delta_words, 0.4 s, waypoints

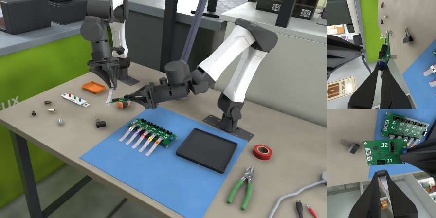R -135 454 871, 22 91 -36, 95 -29 -13, 16. L -69 490 856, -95 31 -1, 30 91 -29, 11. Camera 622, 5 52 85, 100 -9 0

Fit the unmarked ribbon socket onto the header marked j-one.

R right 4 down 11 near 2 tipaway 1 cw 6 tipright 1 close 10 L right 2 away 2 tipnear 1 ccw 2 close 9
